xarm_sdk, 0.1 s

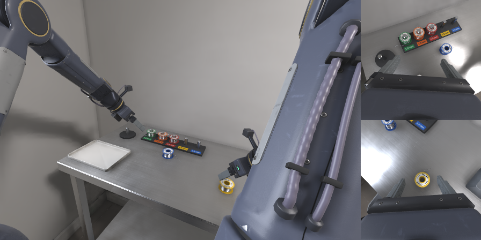R 511 -239 87, 45 38 -81, 65 -76 0, 85. L 637 204 145, 53 -36 -77, -56 -83 0, 110. Camera 5 -155 468, 90 21 -38, 26 -96 8
right.set_servo_cartesian([510.8, -238.6, 87.0, 180.0, -36.0, 40.6])
right.set_gripper_position(657)
left.set_servo_cartesian([636.9, 204.0, 145.4, -179.8, -39.6, -34.4])
left.set_gripper_position(847)

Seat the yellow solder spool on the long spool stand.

right.set_servo_cartesian([513.1, -237.3, 82.4, 179.9, -36.0, 40.6])
